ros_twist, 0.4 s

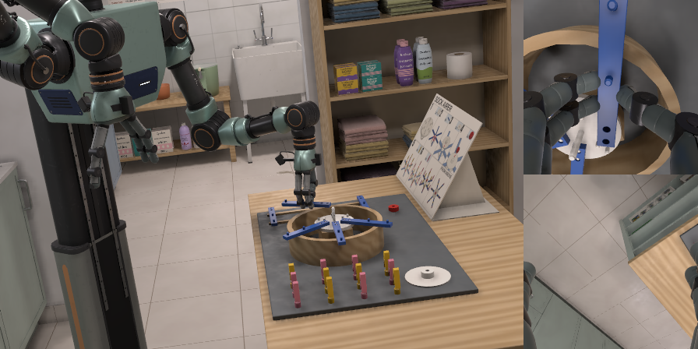R 429 -359 432, 0 0 -100, 0 100 0, 126, tips 0 -75 146, 12 74 147, -12 74 147. L 425 297 121, 1 -8 -100, -17 98 -8, 11, tips 0 13 143, 12 -16 145, -12 -16 145. Base. Camera 1360 -1276 789, -54 79 -30, 84 53 -12

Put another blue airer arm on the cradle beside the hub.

right_twist: {linear: {x: 0.000, y: -0.002, z: -0.001}, angular: {x: 0.00, y: 0.00, z: 0.00}}
right_gripper: {position: 0.126}
right_thumb: {thumb_x: 0.000, thumb_y: 0.000, thumb_z: 0.000}
right_index: {index_x: 0.000, index_y: 0.000, index_z: 0.000}
right_middle: {middle_x: 0.000, middle_y: 0.000, middle_z: 0.000}
left_twist: {linear: {x: 0.001, y: -0.056, z: -0.024}, angular: {x: 0.00, y: -0.01, z: -0.16}}
left_gripper: {position: 0.000}
left_thumb: {thumb_x: 0.000, thumb_y: 0.000, thumb_z: 0.000}
left_index: {index_x: 0.000, index_y: 0.000, index_z: 0.000}
left_middle: {middle_x: 0.000, middle_y: 0.000, middle_z: 0.000}
cmd_vel: {linear: {x: 0.000, y: 0.000}, angular: {z: 0.000}}
